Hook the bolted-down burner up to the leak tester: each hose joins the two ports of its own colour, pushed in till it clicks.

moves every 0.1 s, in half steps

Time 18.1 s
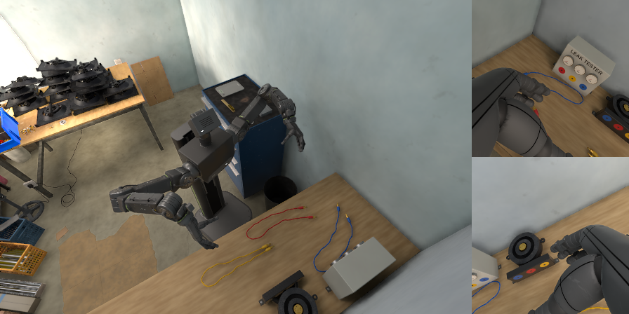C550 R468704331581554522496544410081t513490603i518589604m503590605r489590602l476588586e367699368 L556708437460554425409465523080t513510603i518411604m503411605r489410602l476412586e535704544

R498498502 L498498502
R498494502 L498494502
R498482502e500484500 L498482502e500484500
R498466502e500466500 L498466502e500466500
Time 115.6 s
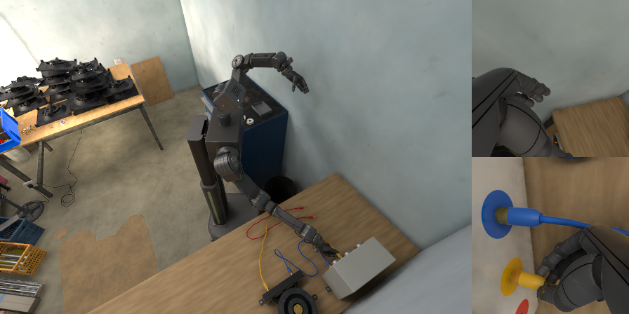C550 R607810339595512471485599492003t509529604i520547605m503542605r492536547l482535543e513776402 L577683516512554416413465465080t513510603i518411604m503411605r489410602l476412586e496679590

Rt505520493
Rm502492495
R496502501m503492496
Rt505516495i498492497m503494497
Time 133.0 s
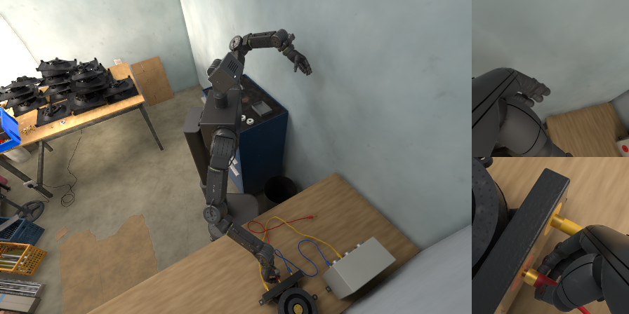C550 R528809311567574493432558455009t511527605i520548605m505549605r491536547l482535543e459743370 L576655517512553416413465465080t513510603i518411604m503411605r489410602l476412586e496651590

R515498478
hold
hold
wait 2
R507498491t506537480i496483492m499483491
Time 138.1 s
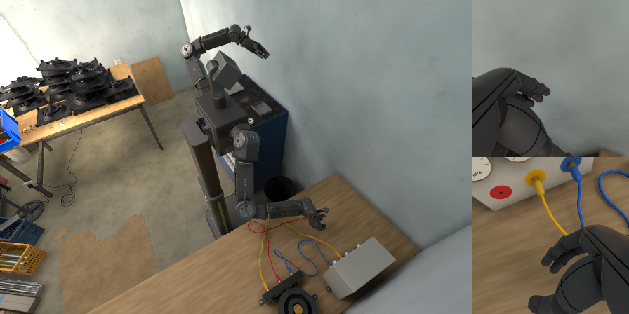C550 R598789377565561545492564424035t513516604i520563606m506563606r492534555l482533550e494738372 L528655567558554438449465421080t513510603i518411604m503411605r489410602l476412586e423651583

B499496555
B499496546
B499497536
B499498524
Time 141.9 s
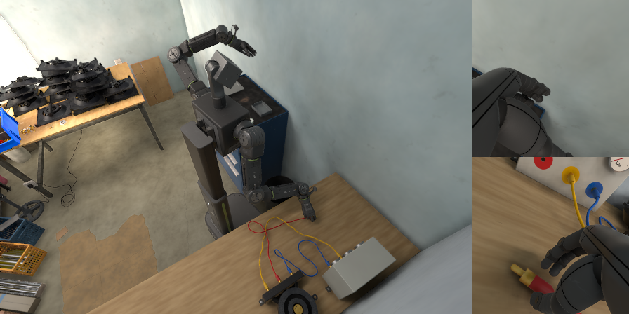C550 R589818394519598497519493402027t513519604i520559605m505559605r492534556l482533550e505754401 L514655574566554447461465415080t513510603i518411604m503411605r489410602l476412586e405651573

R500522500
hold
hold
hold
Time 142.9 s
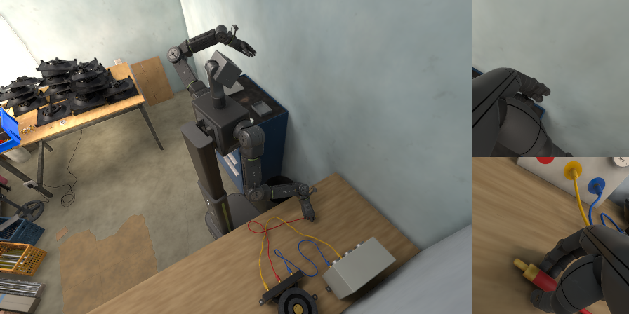C550 R589820394518598497518493402020t513522604i520554605m505555605r492534556l482533550e505755404 L514656574566554447461465415080t513510603i518411604m503411605r489410602l476412586e405651574

Rt499504500i500495500m500496500
Rt499505500i500495500m500496500
Rt499505500i500495500m500496500
Rt499503500i500500499m500496500
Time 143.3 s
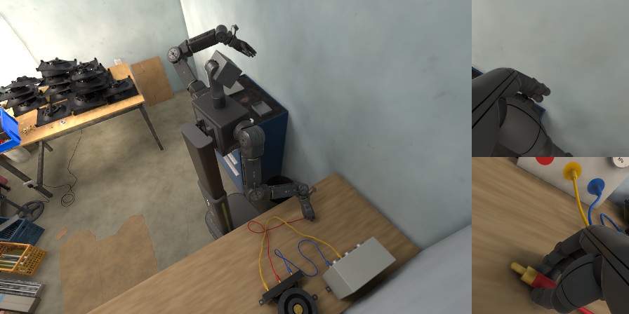C550 R589820394519598496518493402014t513524605i520550606m505551605r492534556l482533550e505755404 L514655574566554447461465415080t513510603i518411604m503411605r489410602l476412586e405651573

R498502498501500496500i500499499m500499500
R498504498500496486500t500511497i499495498m500497498r500500499l501500499
R496504499498490473500t501519493i498490497m500493496r500500497l501500498
R492504499498486461500t503525490i498488496m499490495e457488477
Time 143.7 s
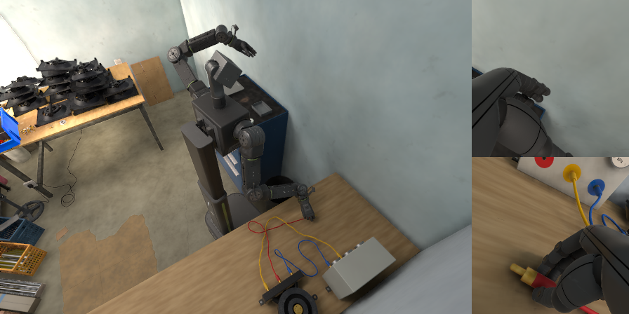C550 R589820394525597497520492402011t512525605i520549605m505550605r492534555l482533550e503755404 L514656574566554447461465415080t513510603i518411604m503411605r489410602l476412586e405651573

R490506497499484455500t503523491l501500498e456484467
R492506497501482454500r500500498l501500498e458482469
R492506497501482454500i497488495r500500498
R494508497503480454500r500500498l500500498e457494502
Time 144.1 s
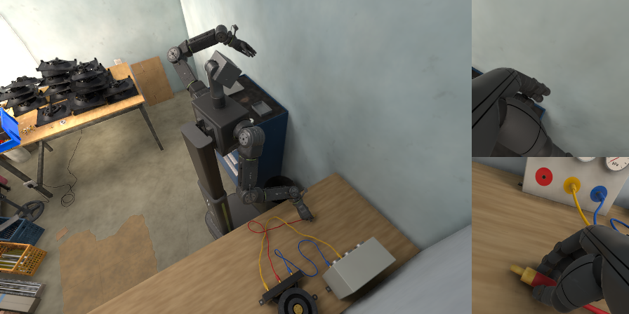C550 R588820394548588499525485404010t513527604i521549605m504549604r492534552l483533547e496753399 L514655574566554447461465415080t513510603i518411604m503411605r489410602l476412586e405651573

R494508497503480456500
R496508497504482462500i498487495r500500498l500500498
R496508497502484470500
R498506498504486474500
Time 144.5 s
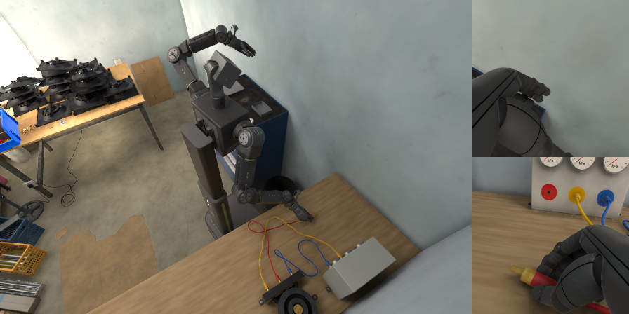C550 R588820394566575506531480407010t514526604i521549605m504548604r492533550l482533545e491752400 L514655574566553447461465415080t513510603i518411604m503411605r489410602l476412586e405651573

R500504498503488478500t500522492m500492497r500501498l500501498
R505488497506494485500
R511470494511502494500
R524454487520512501500
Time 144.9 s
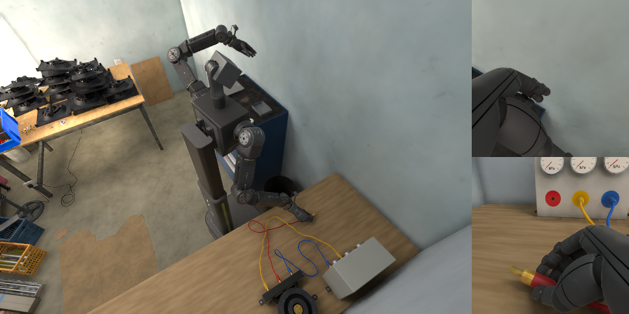C550 R589818394572568510533479408010t513526605i521548605m504549604r492534548l482534543e489752400 L514655574566554447461465415080t513510603i518411604m503411605r489410602l476412586e405651573

R537446481527520506500t502523491r500501499l500501499
R550448479533526507500
R562454477537528508500
R573460475537528508500
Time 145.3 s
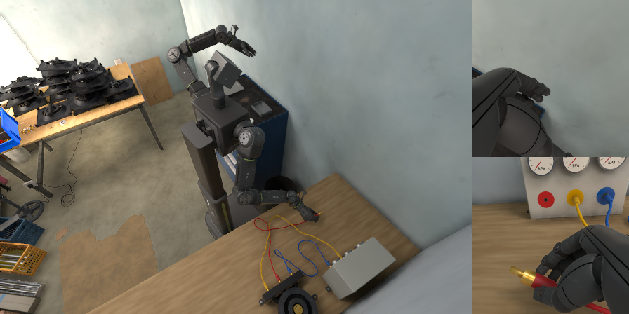C550 R596810391571569513521496402010t512526605i521548605m504549605r492535547l482535542e492751397 L514655574566554447461465415080t513510603i518411604m503411605r489410602l476412586e405651573

R579468471538530506500e576500479
R586472466538530504500
R588478465538532504500
R589482463538532502500
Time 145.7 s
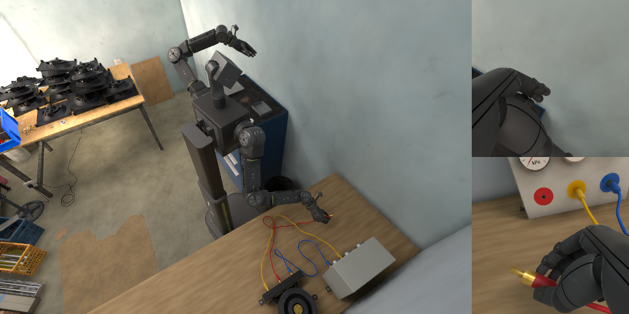C550 R610805386572568515504518402010t512526604i521548605m504549605r492535547l482535542e505751395 L514655574566554447461465415080t513510603i518411604m503411605r489410602l476412586e405651573

R587484462536532501500
R581488462536534499500
R573492460535534499500e589488511
R561496461535536499500t504523491r499501500
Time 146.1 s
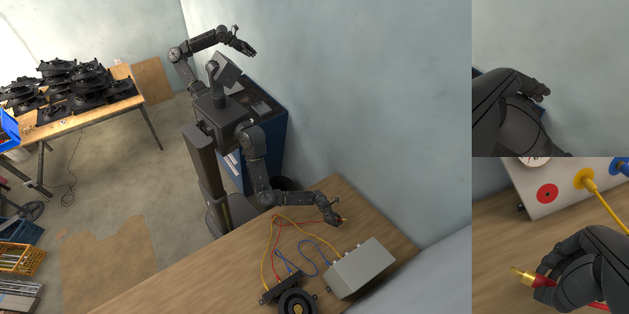C550 R623803380575565515486538409010t512526604i521548605m504549605r492535547l482535542e521751397 L514655574566554447461465415080t513510603i518411604m503411605r489410602l476412586e405651573

R547496458533536499500
R531498458533536499500
R514500458533536499500
R498502457531538497500
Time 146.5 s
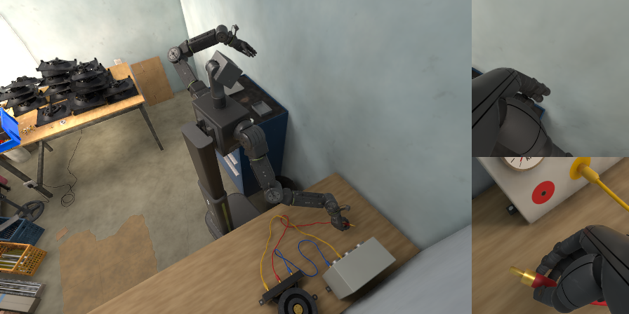C550 R630803373578562512469554422010t512526604i521548605m504549605r491536547l482535542e531749398 L514655574566554447461465415080t513510603i518411604m503411605r489410602l476412586e405651573

R484506455531538497500
R471508453531538497500
R461510450529538496500
R457512447529540498500t505523491
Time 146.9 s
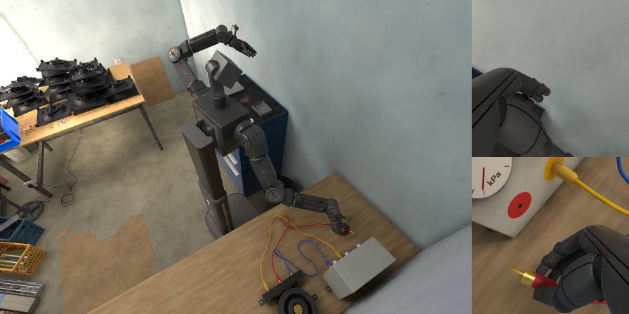C550 R627804365581559505455567441010t512526604i521548605m504549605r491536547l482535542e532748398 L514655574566554447461465415080t513510603i518411604m503411605r489410602l476412586e405651573

R458514445529540496500
R468518445527538496500
R479520448523534495500
R490518456517526496500
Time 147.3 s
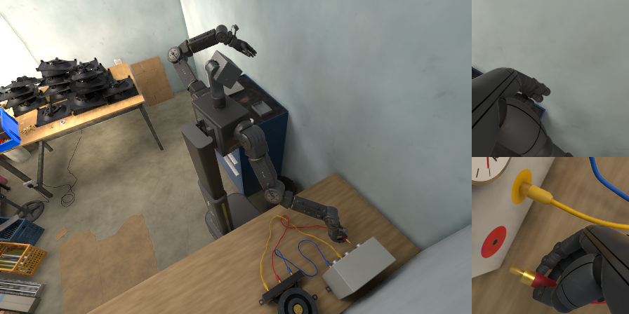C550 R622807356582557497446576463010t513526604i521548605m504549605r491536547l482535542e532748398 L514655574566554447461465415080t513510603i518411604m503411605r489410602l476412586e405651573

R497514467510516498500
R499506480
R500502490502504500500t505523491i496487495
hold
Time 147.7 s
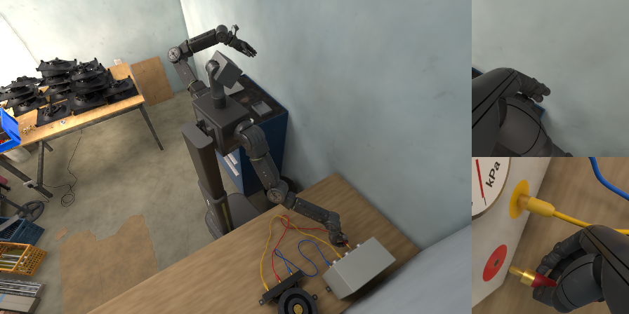C550 R621809351583556494445578470010t513526604i521548605m504549605r491536547l482535542e535746397 L514655574566554447461465415080t513510603i518411604m503411605r489410602l476412586e405651573

hold
R498498500
hold
R503500496498500502500
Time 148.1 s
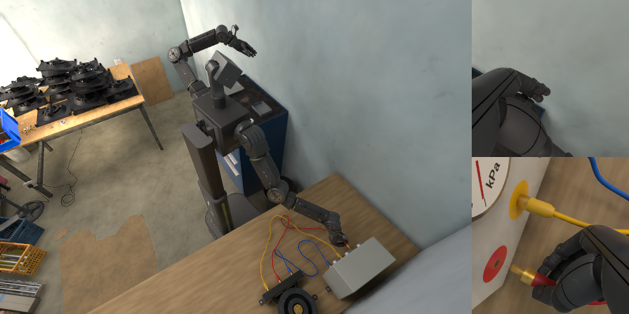C550 R621809351582556493444578471010t514526604i519549606m504549605r491536547l482535542e536746397 L514655574566554447461465415080t513510603i518411604m503411605r489410602l476412586e405651573

R507502491495502505500
R512504486493502507500
R513504484493502509500
R511502481493500507500t503522491
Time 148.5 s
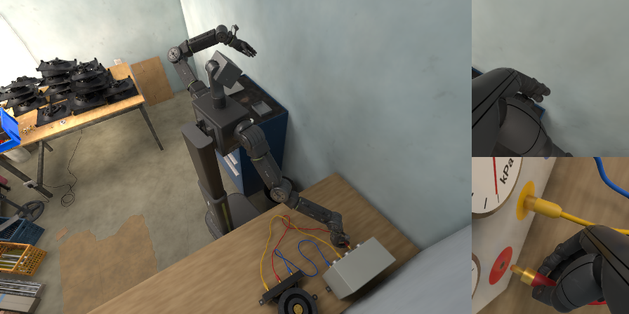C550 R623810350581558491442575469010t514526604i519549606m504549605r491536547l482535542e540743396 L514655574566554447461465415080t513510603i518411604m503411605r489410602l476412586e405651573

R511500483
R507498483
R502496486
R500494488
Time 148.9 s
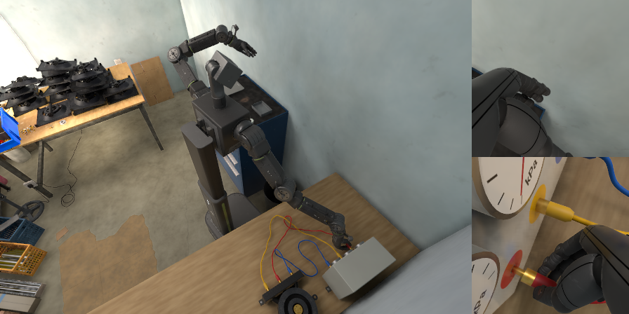C550 R625810347579560490440573467010t513526604i519548606m504549605r491536547l482535542e544740395 L514655574566554447461465415080t513510603i518411604m503411605r489410602l476412586e405651573

R500494490
R500494490
hold
hold
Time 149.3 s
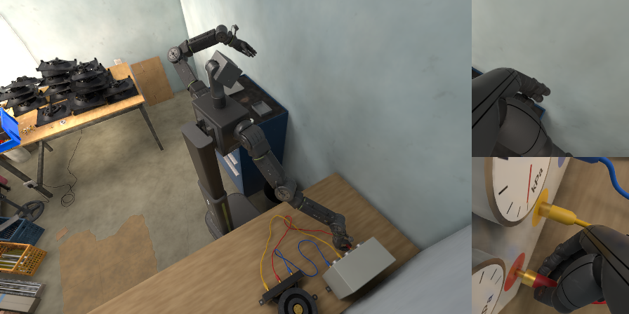C550 R625810346579560490440573467010t512526604i519548606m504549605r491536547l482535542e544740395 L514656574566554447461465415080t513510603i518411604m503411605r489410602l476412586e405651573

hold
R501498496495508495500
R501498496487516492500
R502500498481522489500
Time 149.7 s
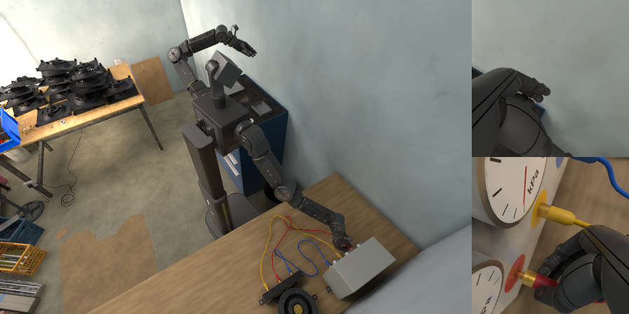C550 R625810346580559486440573467010t511526604i519548606m504549605r491536547l482535542e544741396 L514655574566554447461465415080t513510603i518411604m503411605r489410602l476412586e405651573

R503498496481524489500
R503498496485518492500
hold
R501498496
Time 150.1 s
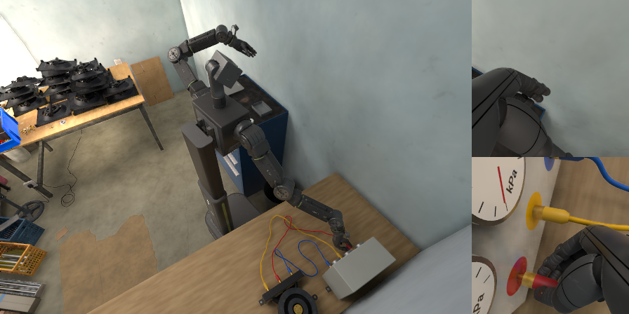C550 R625810346580554473440573467010t511526604i519548606m504549604r491536547l482535542e543742398 L514656574566554447461465415080t513510603i518411604m503411605r489410602l476412586e405651573

hold
hold
hold
R503496490t507531485i498482491m500487494
R506496487t508536481i497480489m500485492
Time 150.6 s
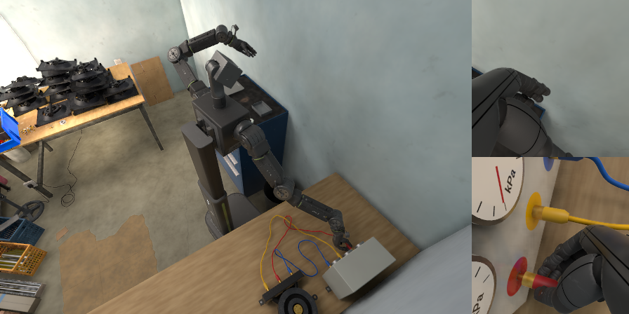C550 R625810346580553472440573467010t511526604i518548606m504549604r491536547l482535542e543742398 L514655574566554447461465415080t513510603i518411604m503411605r489410602l476412586e405651573

R509494483t508537480i497479489m500483492e522486501
R509494481e526484502
R513496478e530478501
R516496476
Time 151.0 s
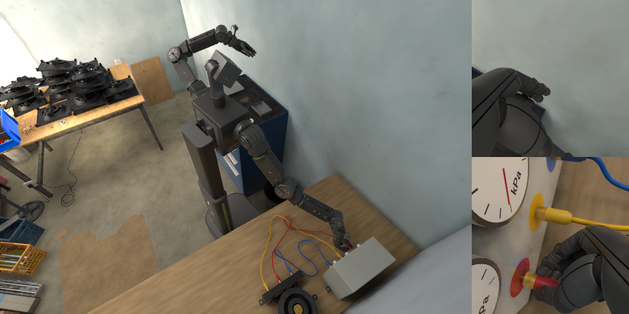C550 R625809345580554472440573467008t510526604i520546605m504548604r491536547l482535542e546741399 L514656575566553447461464415080t513510603i518411604m503411605r489410602l476412586e405651573

Rt508538479i495482491m500483491
R515496478
hold
hold
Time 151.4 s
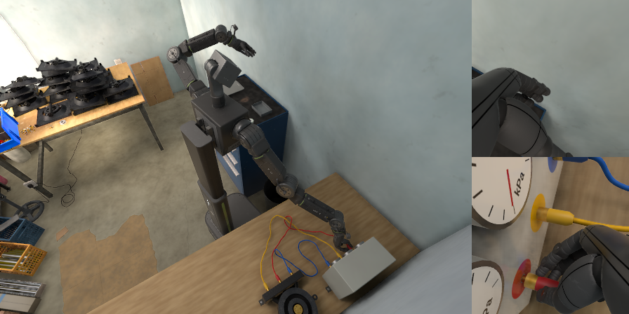C550 R625810344579554472439573468008t508526604i521545605m505548603r491536547l482535542e548739399 L513656575566553447461464415080t513510603i518411604m503411605r489410602l476412586e405651573

hold
hold
R515496480
R517494478
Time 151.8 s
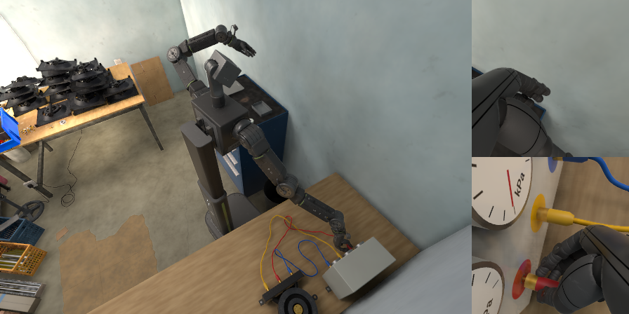C550 R625810344579554472439573468008t508526604i521545605m505548603r491536547l482535542e548739399 L513656575566553447461464415080t513510603i518411604m503411605r489410602l476412586e405651573

hold
hold
hold
hold
R508498489t505521493i497492497m500492497
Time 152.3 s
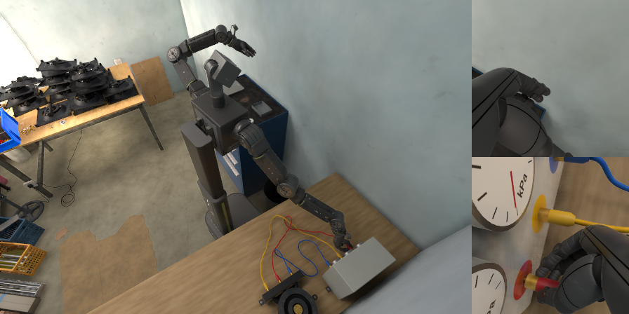C550 R625809344579554472439573468008t507526604i521545604m505548603r491536547l482535542e549739398 L513656575566553447461464415080t513510603i518411604m503411605r489410602l476412586e405651573

R501498496t499500500i500499500m500499500
R498500498t500499500i500501500m500501500
R500500500t500499499i501501499
R494500513494504499500t501499499i500502499m500502500
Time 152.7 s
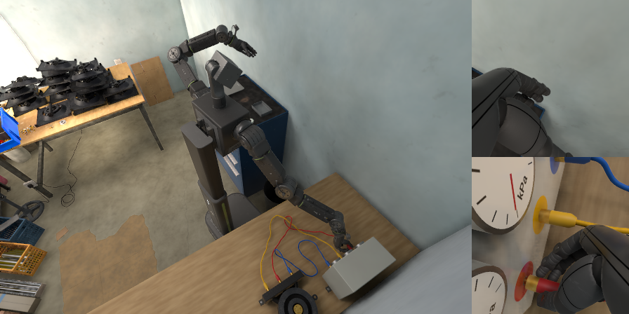C550 R625810343580553472440573467012t506523604i520546604m505549603r491536547l482535542e546741399 L515655574566554447460465415080t513510603i518411604m503411605r489410602l476412586e405651573

R488500526490510499500t501499500i501503500m500503500e484528536
R484500536488512498500t504494500i500512501m500510501r500500501l500499502e484534552
R484500538488512498500t504495501i500512501m500510502r501497503l500498504e485534558
R488500528490510499500t504497500m500507501r500498505l500499503
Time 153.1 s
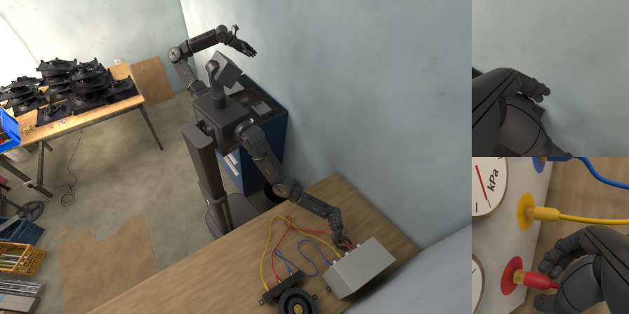C550 R624810347579551466439572467023t508519604i521553605m505555604r491536548l482534543e543746406 L514655574566554447461465415080t513510603i518411604m503411605r489410602l476412586e405651573

R492500515t503500500r500499503l501499506
Rt502501500i499501500r500500502
Rr500500502
hold
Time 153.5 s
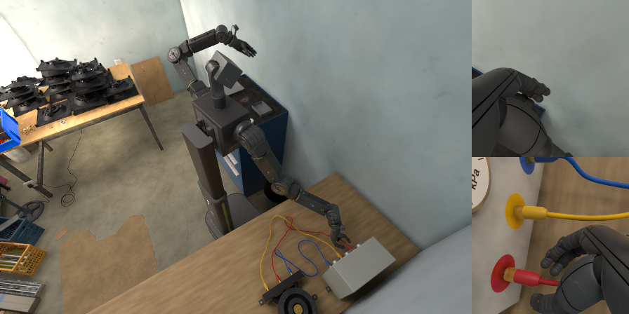C550 R623810350578550462438571466029t512518604i520560605m505560605r492534552l482533549e542748409 L514655574566554447461465415080t513510603i518411604m503411605r489410602l476412586e405651573

Rm501500501r500500502l500500501
Rt500505500i500496500m501496501r500500502
R498500498r500500502
Ri500496500m500495500e505498505
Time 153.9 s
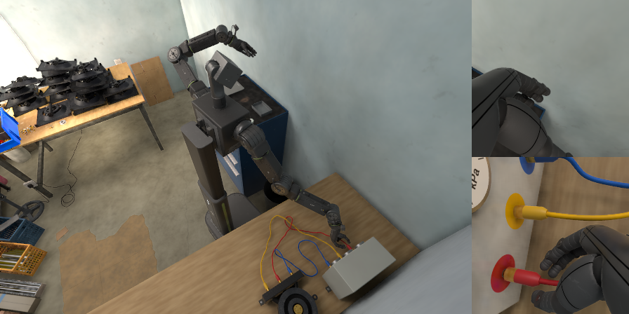C550 R623810350578550461438571466023t512522604i520557605m506557606r492534555l482533550e542748409 L514655574566554447461465415080t513510603i518411604m503411605r489410602l476412586e405651573

Rt500504500i500495500m500494500
Rm500494500
Rt500503500i500495500m500494500
Rt500504500i500495500m500494500
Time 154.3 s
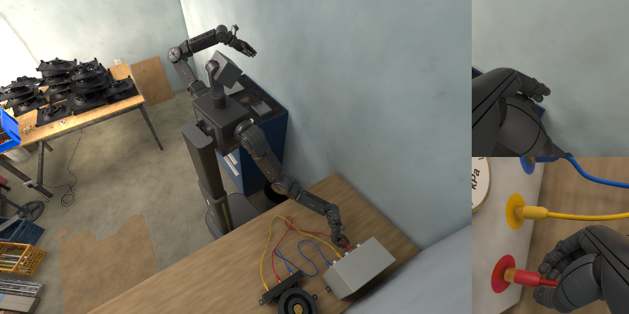C550 R623810350578550461438571466012t512526604i520551605m506549606r492534555l482533551e543748409 L514655574566554447461465415080t513510603i518411604m503411605r489410602l476412586e405651573

Rt500504500i500495500m500494500
R498498498t500504500i500495500m500494500
R501494496t500504500i500499500m500494499
R503492494t500499500m500493499e509496505
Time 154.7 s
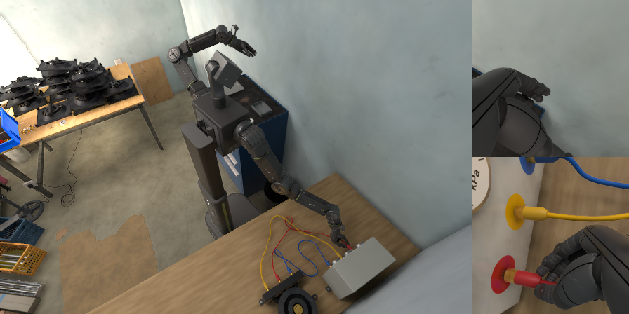C550 R623810350577550462438571466005t512529605i520548606m506544606r492534555l482533550e543748409 L514655574566554447461465415080t513510603i518411604m503411605r489410602l476412586e405651573

R505492491t501506499i499496499m499495498e515494506
R506496487t501509497i499494498m499494497r500500499l500500498e519490505
R509498483r500500498e522488499
R511498481e521484495
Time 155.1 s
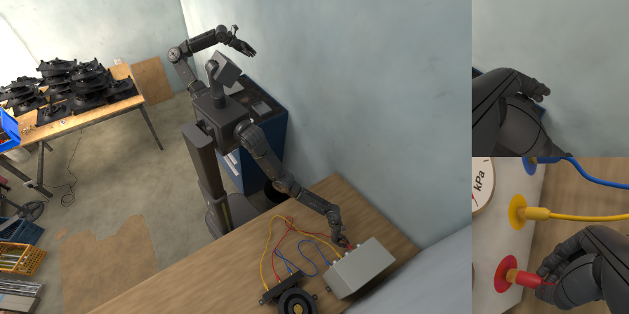C550 R623809350578550462438571466004t511528604i520547605m506543606r492534555l482533549e545747411 L514656575566553447461464415080t513510603i518411604m503411605r489410602l476412586e405651573

R511498477l500501499
R513498478r500500499
R511498477
hold
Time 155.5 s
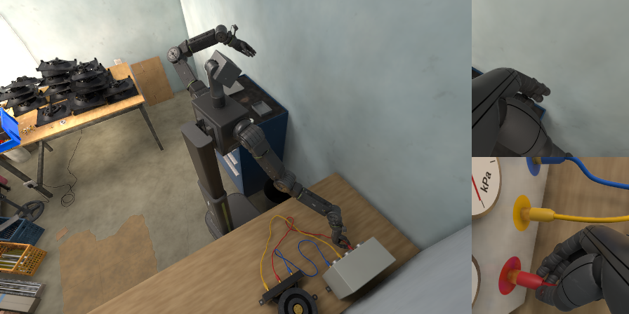C550 R624809348577550462438571467004t510528604i520546605m506541605r492534553l482534548e547745410 L514656575566553447461464415080t513510603i518411604m503411605r489410602l476412586e405651573

hold
Rt503511498i499495499l500500499
Rt503512497i499494499r500501499
R508498487t503514496i499494498m499495498
R505498491t504515495i499493497r500501498l501500499
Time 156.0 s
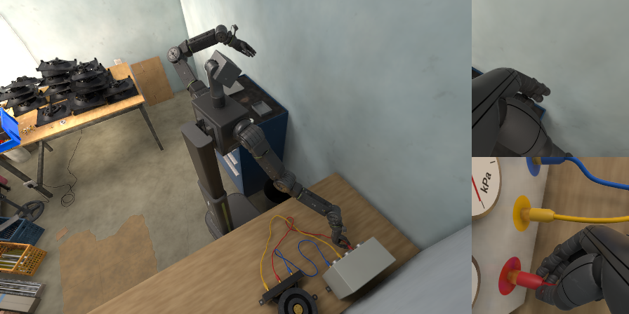C550 R624809348577550462438571467004t510528605i520547606m506541605r492534552l482534547e547745410 L514656575566553447461464415080t513510603i518411604m503411605r489410602l476412586e405651573

R503498496t504516495i499492497m499494497
R500500500t503510498i499495499m500497499
R497500504
Re498506514
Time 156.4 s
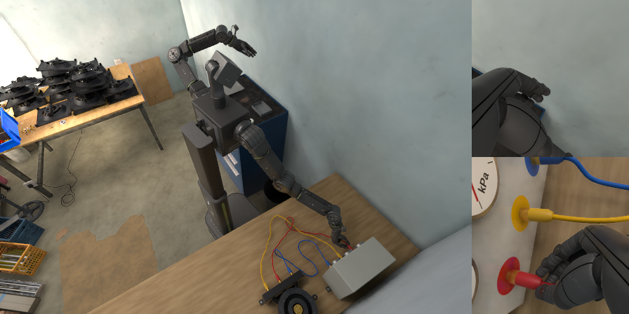C550 R623809349578550461438571466004t511528605i520546606m506542605r492535551l482534547e545747411 L514655574566554447461465415080t513510603i518411604m503411605r489410602l476412586e405651573

R498498502t503511497i499495498m499495498
Ri499494498
hold
hold
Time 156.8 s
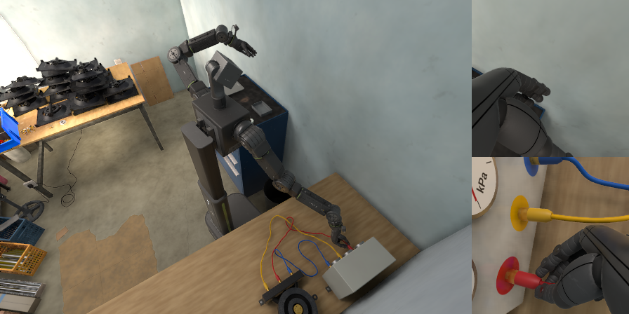C550 R623809349578550461438571466003t511528605i520546606m505542606r492535551l482534546e545747412 L514655574566554447461465415080t513510603i518411604m503411605r489410602l476412586e405651573

R498498498r500500501
Rt502505498i499500499m500501499l500500501
Rt502495499i500510500m501513500r500500502
R498498500500500502500t501488500i500515500m500517500l500500502
R493490503497500508500t501486500i500515499m500519499r500500502
